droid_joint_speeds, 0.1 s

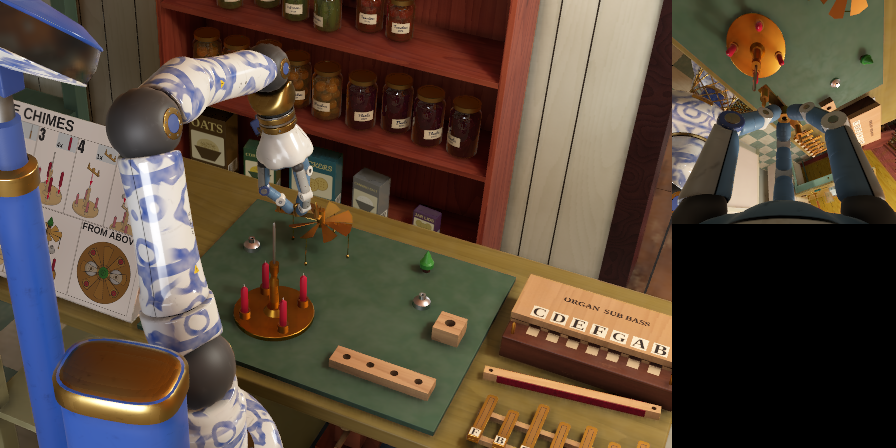R joints -56 19 -67 100 6 70 65, 468 -40 252, 0 -21 -98, 24 -95 20, 10, tips 0 -13 146, 11 6 145, -12 6 145. Torso joints 499. Base. Camera -922 -375 1246, 80 15 -59, 21 -98 4

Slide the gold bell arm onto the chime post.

[-0.33, -0.03, -0.12, 0.19, -0.01, -0.10, 0.19, 1.00, 0.000, 0.000, 0.000, 0.000, 0.000, 0.000, 0.000, 0.000, 0.000, -0.001, 0.000, 0.000, 0.00]
